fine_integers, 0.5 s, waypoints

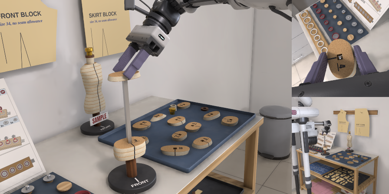R 657 450 1061, 12 70 -71, 98 -17 0, 52. Base. Camera 69 839 1213, 76 -58 -30, -62 -78 -5
65739,45043,106055,-19325,-16195,-7942,5207,0,0,0

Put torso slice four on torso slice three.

65739,45043,97055,-19247,-16272,-7910,4910,-70,37,3
